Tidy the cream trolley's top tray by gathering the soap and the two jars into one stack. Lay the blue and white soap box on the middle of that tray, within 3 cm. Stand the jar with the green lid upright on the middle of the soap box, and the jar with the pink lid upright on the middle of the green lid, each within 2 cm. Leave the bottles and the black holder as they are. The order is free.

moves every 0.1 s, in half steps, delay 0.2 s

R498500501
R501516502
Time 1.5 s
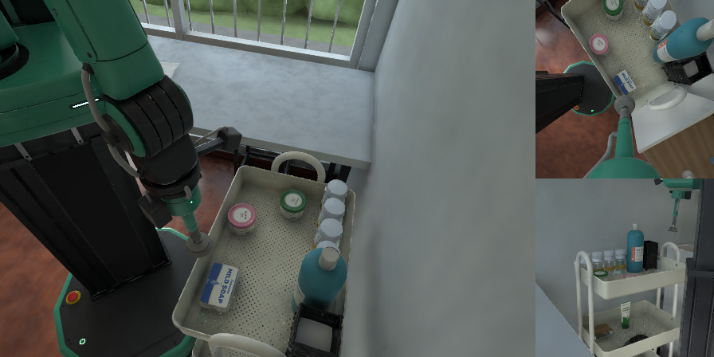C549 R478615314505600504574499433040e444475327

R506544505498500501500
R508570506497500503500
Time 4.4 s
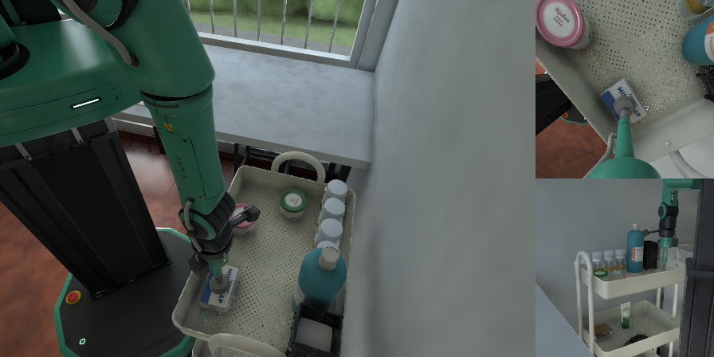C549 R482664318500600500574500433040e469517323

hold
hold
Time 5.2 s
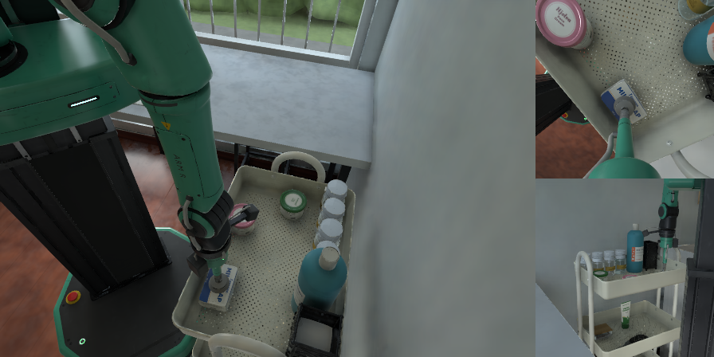C549 R482664318500600500574500433000e469517323

R499454498
R499446498
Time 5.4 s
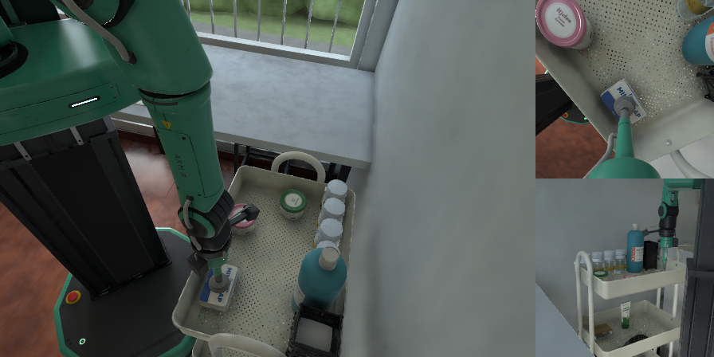C549 R482663318500600500574500433000e469516323

R499464498
hold
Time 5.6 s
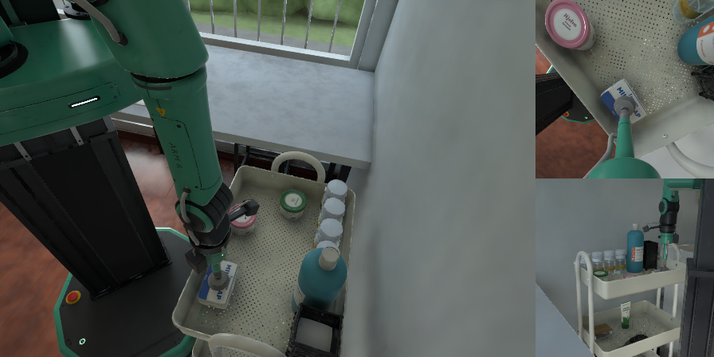C549 R482660318500600500574500433000e468512323

R501500497
hold
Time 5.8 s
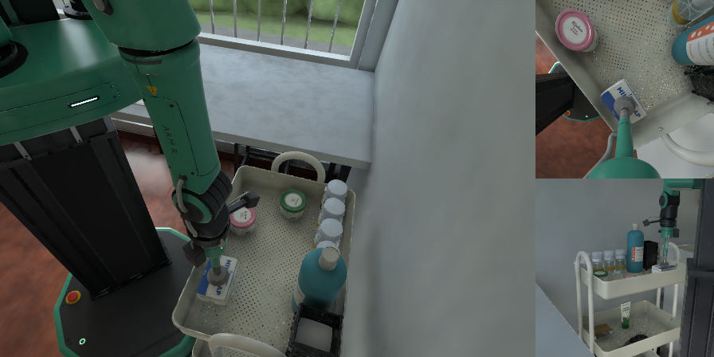C549 R482654318500600500574500433000e467507324

hold
hold
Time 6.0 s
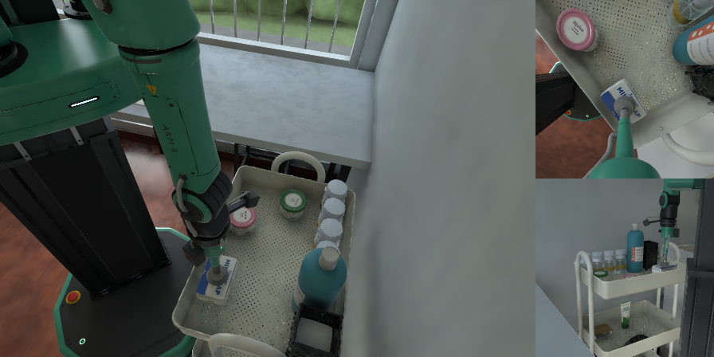C549 R482654318500600500574500433000e467507324

R501500497
hold
R501502497
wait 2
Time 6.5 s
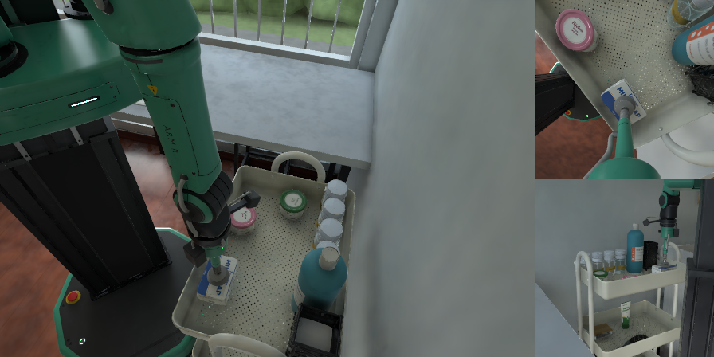C549 R482654318500600500574500433000e467507324

hold
R520496510
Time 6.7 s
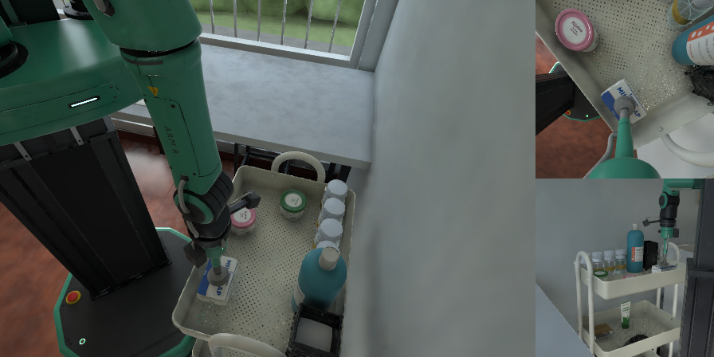C549 R482654318500600500574500433000e467508324

R543492522
R563494535
R574498542
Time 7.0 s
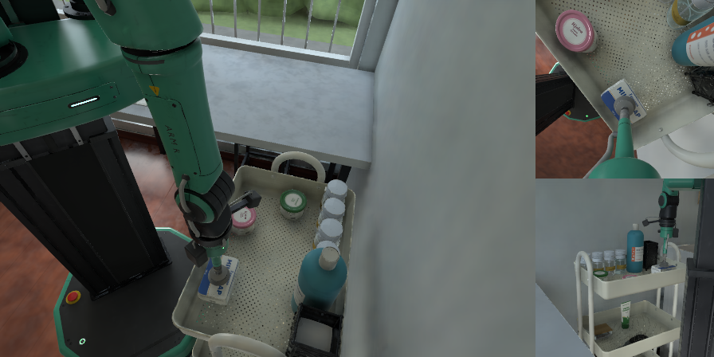C549 R483654318500600500574500433000e467508325

R580500546
R580504546
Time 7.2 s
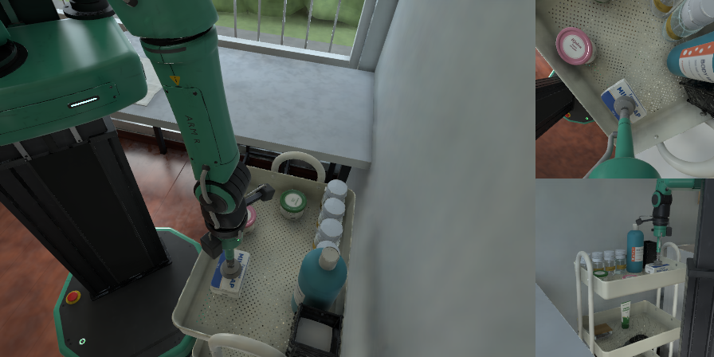C549 R490653323500600500574500433000e469508329

R574518542
R564534537
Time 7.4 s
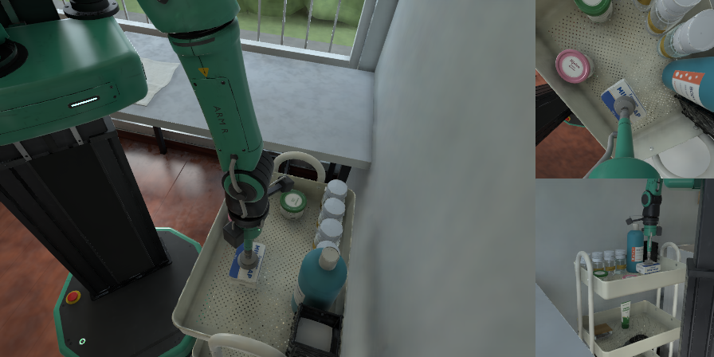C549 R499653328500600499574500433000e472510334

R541542523
R519542509
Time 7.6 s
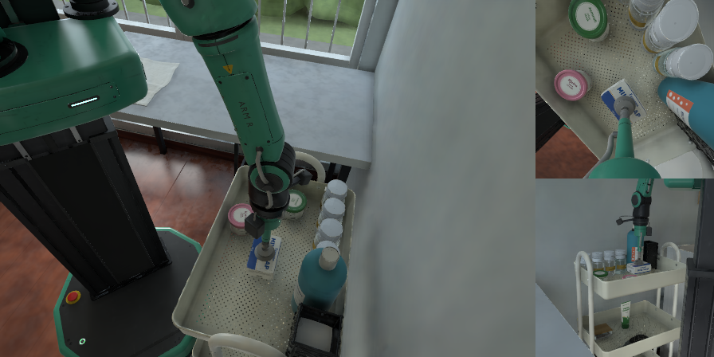C549 R508655333499600499574500433000e475514338

R504532501
R499520498
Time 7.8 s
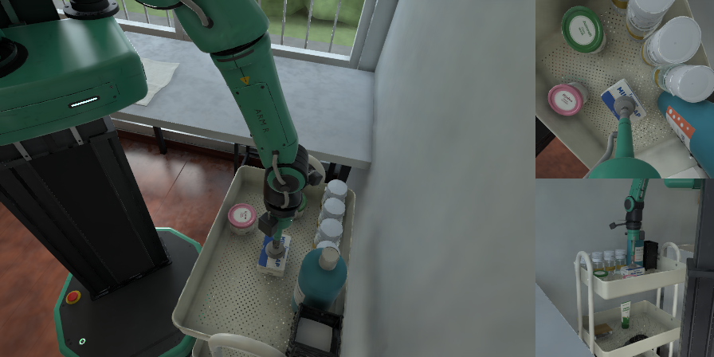C549 R513659336499600500574500433000e477520340

hold
hold
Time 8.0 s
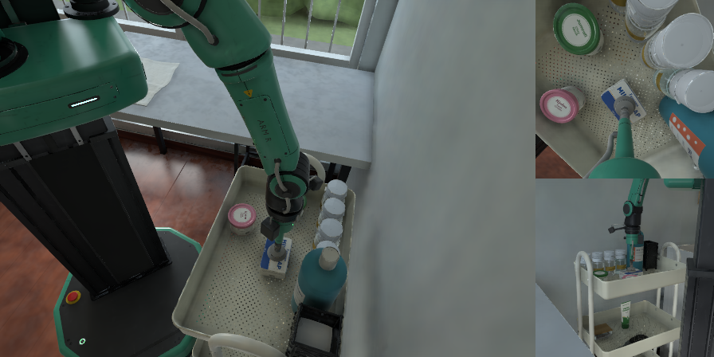C549 R513663336499600500574500433000e477524340

R500502500500500500530
hold
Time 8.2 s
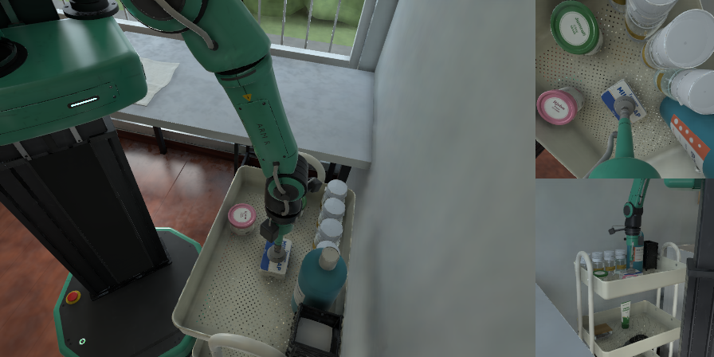C549 R513664336500600500574500433000e477525340

hold
R499502498
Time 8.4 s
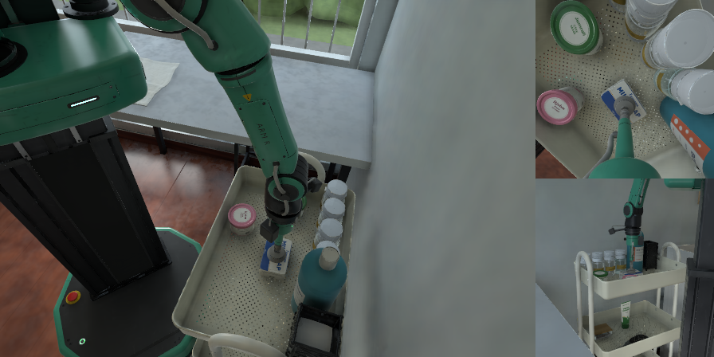C549 R513664336500600500574500433000e477525340

R499494498
R496468499
